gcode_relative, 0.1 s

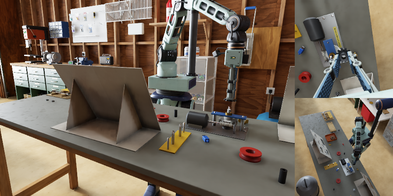R 393 425 138, 0 0 -100, -100 9 0, 26. Base. Camera 1291 471 322, -87 -43 -24, -44 90 0

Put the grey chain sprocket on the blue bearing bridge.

G91 G1 X14.3 Y0.1 Z-1.7 A0.0 B0.0 C0.0 S0.4
